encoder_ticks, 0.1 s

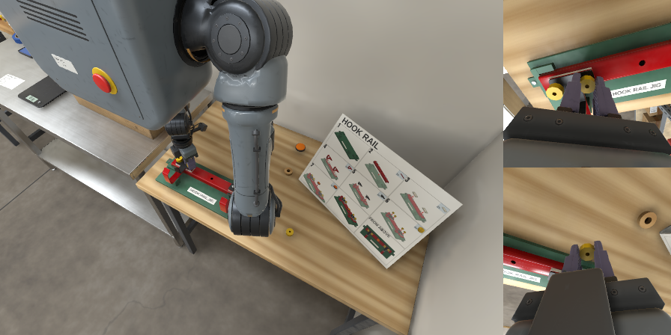R joints -23 12 -22 107 -13 -80 4, 251 -149 82, 1 0 -100, 55 -83 0, 24. L joints 23 29 -92 104 -56 -63 -60, 135 76 68, 0 0 -100, -43 -90 0, 23. Torso joints 715. Base. Camera -300 -445 917, 51 30 -81, 50 -87 -1
1788,2190,1801,3262,1899,1133,2096,24,2312,2375,998,3230,1409,1329,1365,23,715,0,0,2048

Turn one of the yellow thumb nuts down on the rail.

1718,2262,1766,3333,1889,1157,2092,0,2399,2350,894,3230,1406,1373,1165,0,715,0,0,2048
